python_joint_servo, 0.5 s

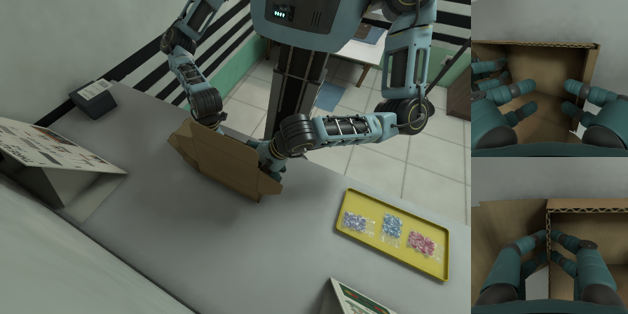R joints 39 29 -60 98 45 -93 -34, 444 -110 27, 6 0 -100, 2 100 0, 0, tips 18 -9 130, 19 8 130, -19 8 128, -19 -8 128. L joints 33 28 -46 100 59 -86 -43, 447 53 74, 0 -39 -92, 1 92 -39, 34, tips 18 25 110, 19 -25 109, -19 -25 109, -19 25 110. Torso joints 792. Base. Camera 793 179 653, -50 -28 -82, -48 88 -1
right.servo_j([0.682, 0.504, -1.053, 1.702, 0.780, -1.615, -0.596])
right.gripper.move(0.000)
right.move_thumb(0.018, -0.009, 0.130)
right.move_index(0.019, 0.008, 0.130)
right.move_middle(-0.019, 0.008, 0.128)
right.move_ring(-0.019, -0.008, 0.128)
left.servo_j([0.576, 0.481, -0.801, 1.737, 1.022, -1.498, -0.757])
left.gripper.move(0.034)
left.move_thumb(0.018, 0.025, 0.110)
left.move_index(0.019, -0.025, 0.109)
left.move_middle(-0.019, -0.025, 0.109)
left.move_ring(-0.019, 0.025, 0.110)
torso.move(0.792)
base.move(0.000, 0.000, 0.000)

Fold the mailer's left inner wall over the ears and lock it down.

right.servo_j([0.755, 0.522, -0.971, 1.818, 0.886, -1.770, -0.564])
right.gripper.move(0.030)
right.move_thumb(0.018, -0.023, 0.130)
right.move_index(0.019, 0.023, 0.131)
right.move_middle(-0.019, 0.022, 0.131)
right.move_ring(-0.019, -0.022, 0.131)
left.servo_j([0.563, 0.485, -0.795, 1.728, 1.030, -1.478, -0.775])
left.gripper.move(0.036)
left.move_thumb(0.018, 0.029, 0.112)
left.move_ring(-0.019, 0.029, 0.112)
